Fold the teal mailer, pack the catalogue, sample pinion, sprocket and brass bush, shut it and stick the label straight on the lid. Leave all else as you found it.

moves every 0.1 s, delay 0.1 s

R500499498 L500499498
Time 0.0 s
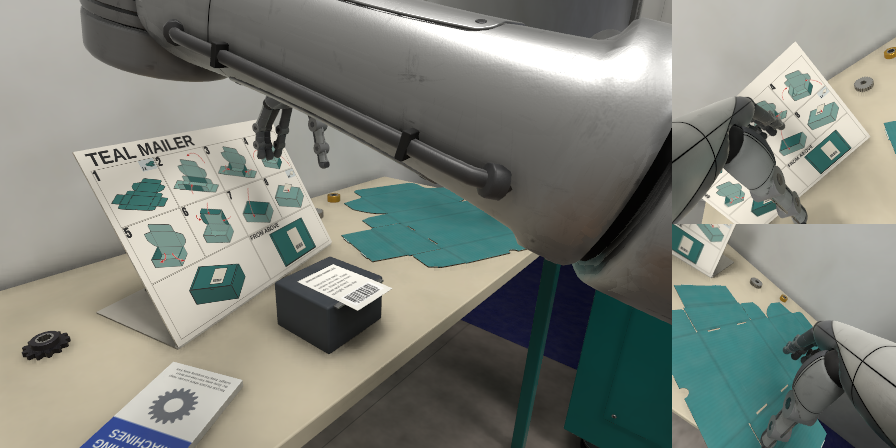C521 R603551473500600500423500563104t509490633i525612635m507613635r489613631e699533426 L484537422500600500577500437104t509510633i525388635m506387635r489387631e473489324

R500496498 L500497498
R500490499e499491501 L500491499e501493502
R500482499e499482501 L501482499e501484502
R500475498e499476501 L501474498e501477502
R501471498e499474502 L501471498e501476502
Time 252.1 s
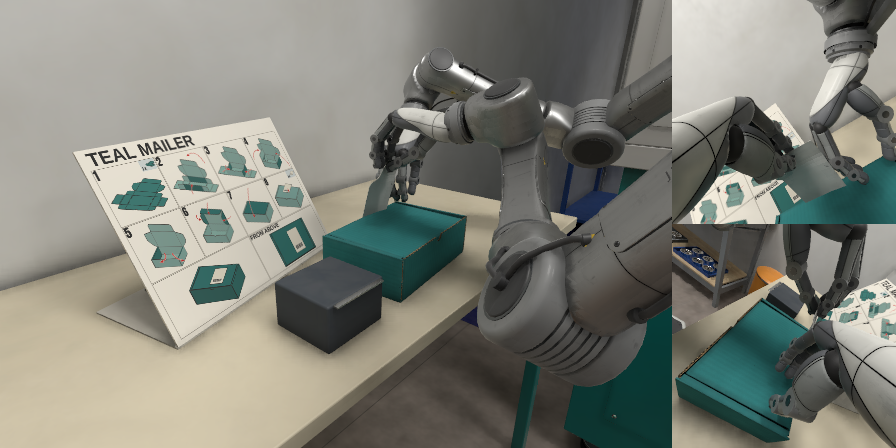C521 R535564457505600495438500422032t515527634i525575636m507574636r489575631e625535452 L524545437455582536564557449000t518455633i525443635m506442635r488442631e547552326

R507498506 Lt496493498i500503499
R513499513 Lt496493498
R516499517 Lt496493498
R515499517 Lt496493498
R509499510 Lt496493498
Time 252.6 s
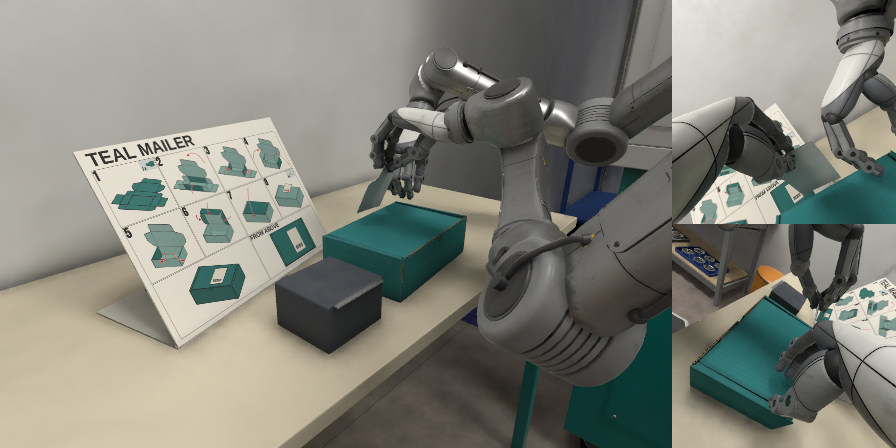C521 R540564462505600495438500422032t515527634i525575636m507574636r489575631e628534454 L524545437455582536564557449000t518455634i525442635m506442635r488443631e547552326

Lt496493497i499504498
Lt496493497
Lt496493497
Lt496494498
Lt496494498
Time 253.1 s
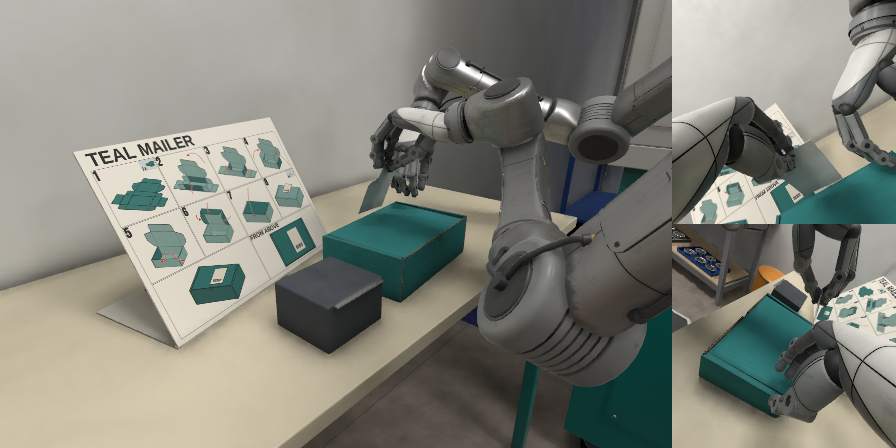C521 R542564465505600495438500422032t515527634i525575636m507574636r489575631e629534455 L524545437455582536564557449000t518455634i525442635m507442635r488443631e547552326

Lt496494498
Lt496493498
Lt496493498
Lt496493498
Lt496493498
Lt496494498
L501499499500499500500t496494497
L502500500500496500500t496494497
L502500501500494500500t496494498
L503500501500494500500t496493498
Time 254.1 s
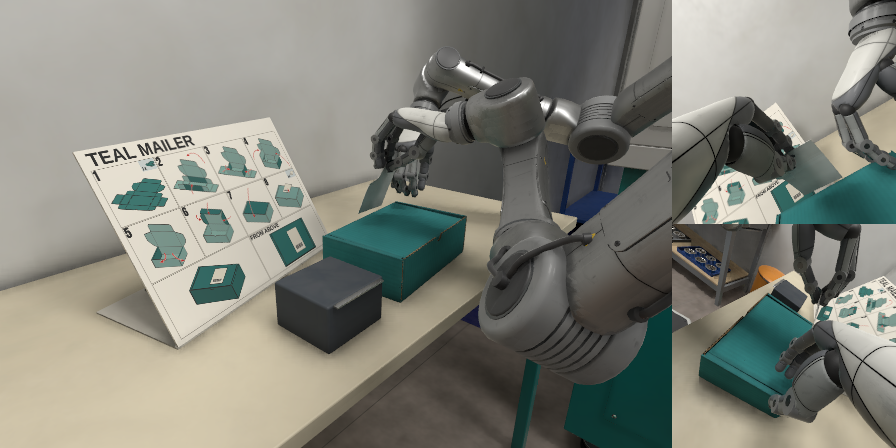C521 R542564465505600495438500422032t515527634i525575636m507574636r489575631e629534455 L524545437454582535565557450000t518455633i525442635m507442635r488443631e548552327

L502500500500495500500t496493498
Lt496493498
L500502499t496493498
L500508498t496493498
L502513497t496494497
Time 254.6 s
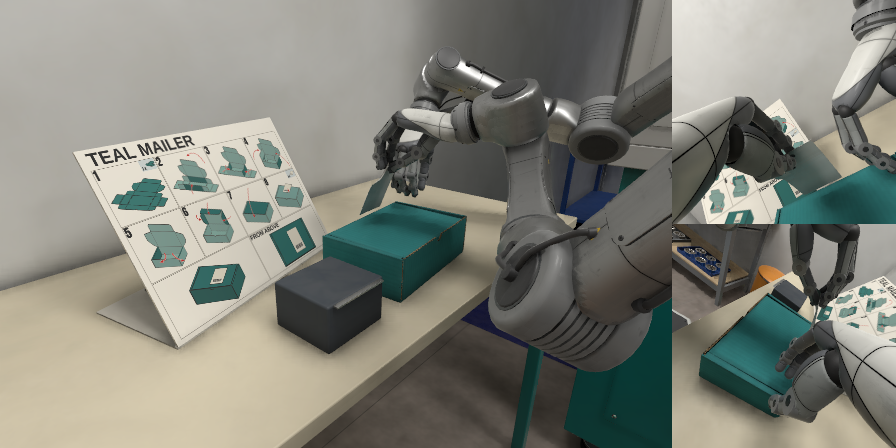C521 R542564465505600495438500422032t515527634i525575636m507574636r489575631e629534455 L524545438452582532568557455000t518454634i525442635m507441635r488443631e551552330

L504515496t496494497
L506514494t496494497
L508514493t496493498
L509514492t496492497m500502499e502504491
L510513491500501500500t496492497
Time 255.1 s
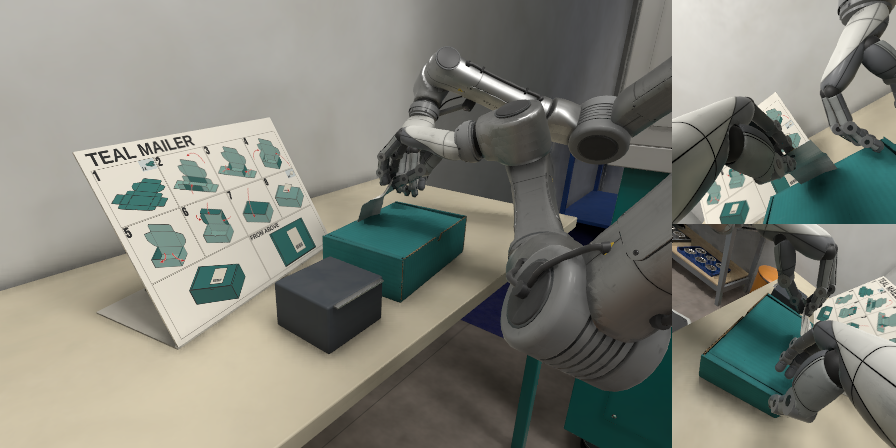C521 R542564465505600495438500422032t515527634i525575636m507574636r489575631e629534455 L527553436452582532568557454000t518456634i525442635m507442635r488443631e553555327

L510513490t496492497
L510513490500502500500t496492497
L510513491t496492497
L510513491500502500500t496492497
L509513491t496493497
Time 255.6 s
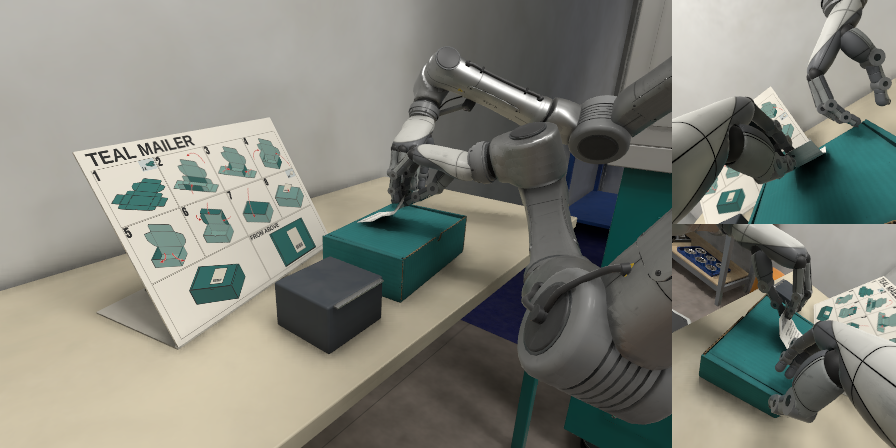C521 R542564465505600495438500422032t515527634i525575636m507574636r489575631e629534455 L532560432453582533567557453000t518455634i525442635m507441635r488443631e555558321

L509513491500502500500t496493498
L507510493t496493498
L503504496t496493498
Lt496493497
R500499499 L500500499500500499500t496493497
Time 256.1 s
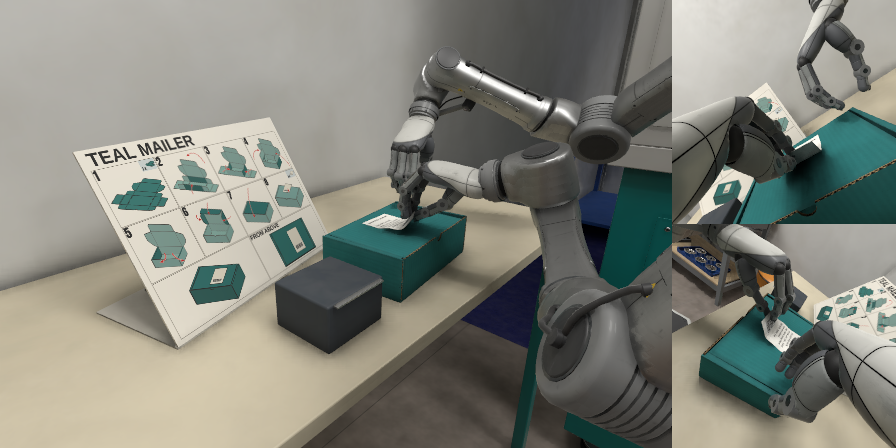C521 R542564465505600495438500422032t515527634i525575636m507574636r489575631e629534455 L535566429453582534566558451000t518455634i525442635m507441635r488443631e557560316

Lt496493497
Lt496493497
R495500491e493503494 Lt496493497
R486501479 L501498499501499500500t496493498
R479502469 Lt496492498
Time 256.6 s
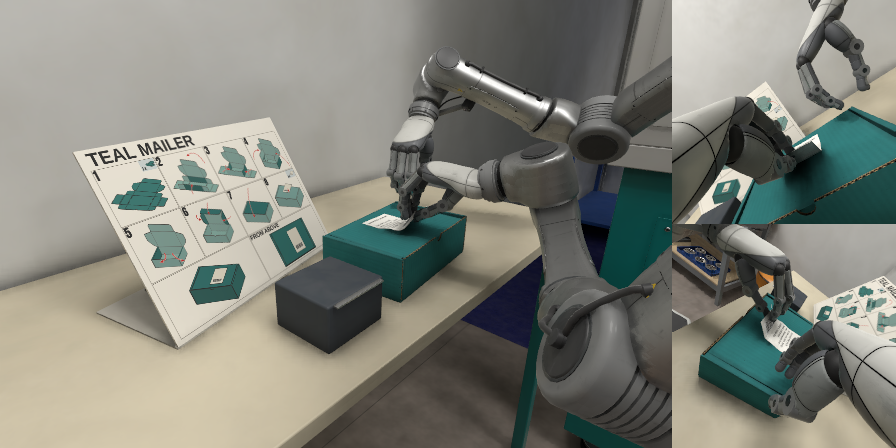C521 R541564464505600495438500422032t515527634i525575636m507574636r489575631e629534455 L535566429454582534566557451000t518455633i525443635m507442635r488443631e557560316

R476502466 L500499498500498500500t496492498
R476502466 Lt496493497
R476502466 Lt496493497
R478504469 Lt496493497m500503499
R482507473 Lt496493497
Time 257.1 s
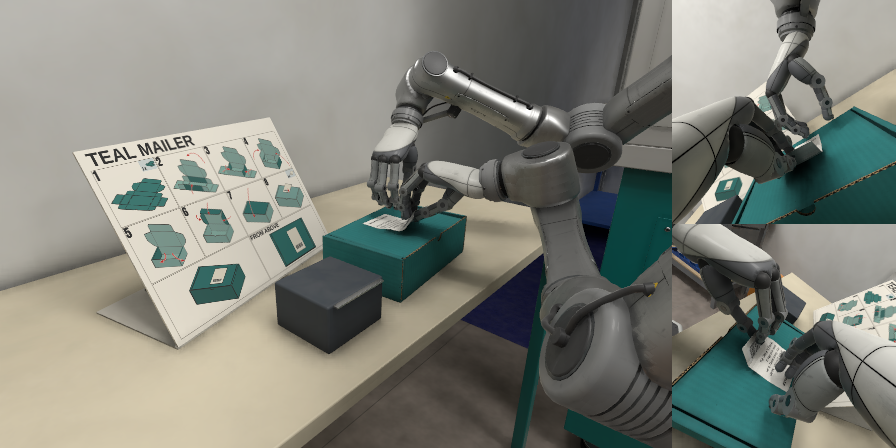C521 R529566449506600495438500422032t515527634i525575636m507574636r489575631e620537448 L535566429453582533567557453000t518455634i525443635m507441635r488443631e558560317

R487510480 Lt496493497
R493513488 Lt496493497
R498511494 Lt498496499i500502500m500501500
Lt500499500i500499500m500499500
Rm500502501 L501499499t500501500r500499500
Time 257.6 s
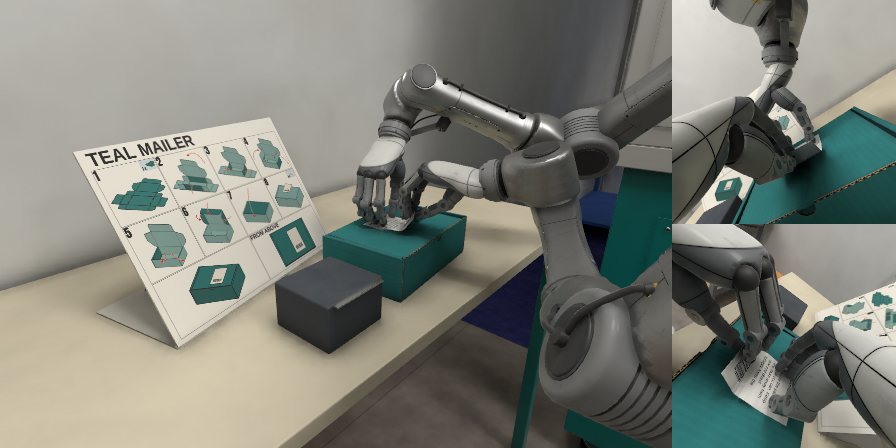C521 R523571440505600495438500422031t515527634i525574636m507573635r489575631e616538443 L535566429453582533567557453000t518455633i525443635m507442635r488443631e558560317

Rm500503501 Li500499500m500499500
Lt500501500i500499500m500499500r500498500
Rm500504501 Lt500501500i500498500m500498500r500498500
Lt500502500m500497500r500497500
Rm500504502 Lt500502500m500498500r500498500
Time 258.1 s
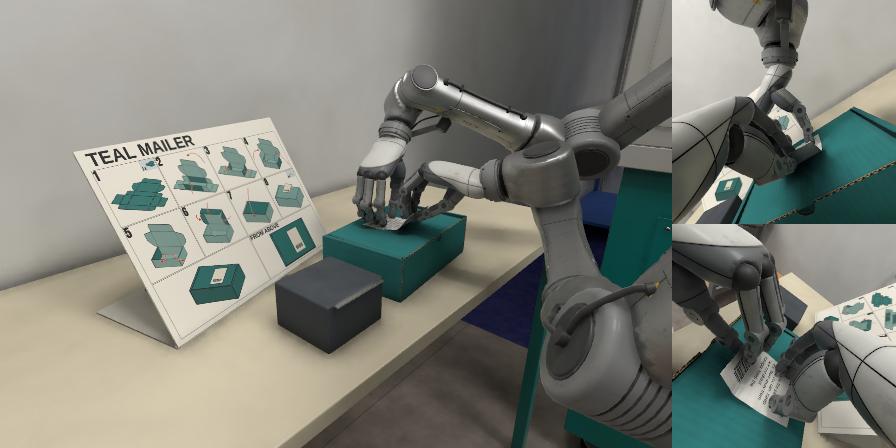C521 R523571440505600495438499422030t515527634i525574635m506573634r489575631e616539443 L535566429453582533567557453000t517457634i525441635m507440635r488441631e558560317

Rm500504502 Lt500502500
hold
Rm500505502 Lt499504500i500497500m500497500r500497500
Rt500500501i500501500 Lt499507499i500494500m500495500r500494500
Lt499508500
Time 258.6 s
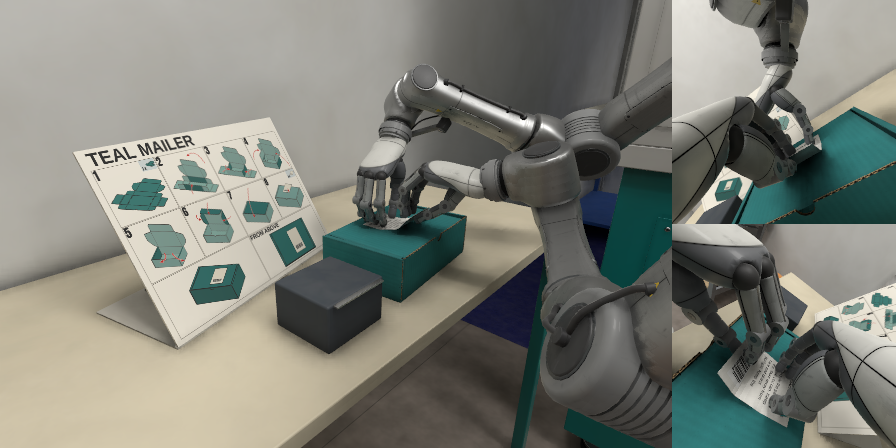C521 R523571440505600495438499422031t515527634i525574635m506573635r489575631e616539443 L535566429453582533567557453006t517460634i525439635m507438635r488439631e558560317

Lt499507500
Rm500505502 L501499498t499507501i500497501m500498501r500497500
Lt499508500i500495500m500496500r500495500
Rt500499500m500505502 Lt499508500i500496500
Ri499501500 L501498497i500497500
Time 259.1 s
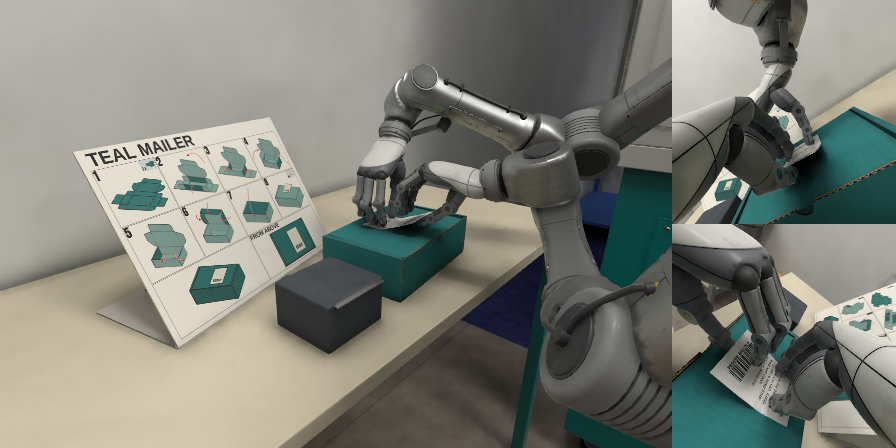C521 R523571440505600495437499422031t515528635i525574635m506574635r489575631e616539443 L535566429453582533567557453021t515469634i525432635m507432635r488431631e558560317

L504497495t499507500i500497500m500497500r500498500
Rm500506503 L507497492500502500500t500500501e497501495
Ri501499500 L506496488i500497500m500496500r500497500e494502490
Rt500499499i501499500 L499493481500503500500
L487490475499503499500t500501500i500496500m500496500r500496500
